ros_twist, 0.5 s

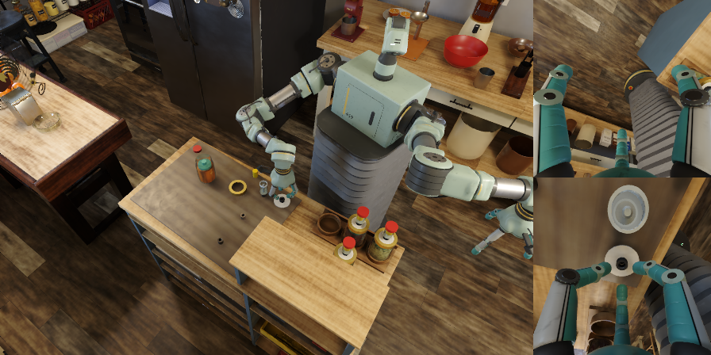R 424 -59 68, 0 0 -100, -100 1 0, 36, tips 0 -26 146, 23 13 147, -23 13 147. L 163 587 281, 0 0 -100, 96 -27 0, 142, tips 0 82 147, 71 -41 147, -71 -41 147. Base. Camera 990 540 1221, -39 -48 -79, -76 64 -1

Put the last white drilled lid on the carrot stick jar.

right_twist: {linear: {x: 0.001, y: 0.000, z: -0.065}, angular: {x: 0.00, y: 0.00, z: 0.00}}
right_gripper: {position: 0.036}
right_thumb: {thumb_x: 0.000, thumb_y: 0.000, thumb_z: 0.000}
right_index: {index_x: 0.000, index_y: 0.000, index_z: 0.000}
right_middle: {middle_x: 0.000, middle_y: 0.000, middle_z: 0.000}
left_twist: {linear: {x: 0.000, y: 0.000, z: 0.000}, angular: {x: 0.00, y: 0.00, z: 0.00}}
left_gripper: {position: 0.142}
left_thumb: {thumb_x: 0.000, thumb_y: 0.000, thumb_z: 0.000}
left_index: {index_x: 0.000, index_y: 0.000, index_z: 0.000}
left_middle: {middle_x: 0.000, middle_y: 0.000, middle_z: 0.000}
cmd_vel: {linear: {x: 0.000, y: 0.000}, angular: {z: 0.000}}
